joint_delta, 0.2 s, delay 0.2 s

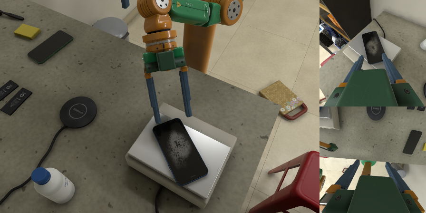R joints 109 19 -85 82 -73 103 -114, 375 -63 225, 0 0 -100, 0 -100 0, 80. L joints 47 2 -30 79 -19 -102 60, 526 196 115, 51 49 -71, 68 -73 -1, 57. Torso joints 873. Camera 770 319 572, -45 -29 -84, -51 86 -2

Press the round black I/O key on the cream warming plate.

R500499500499499500500500 L377589512769591466372443
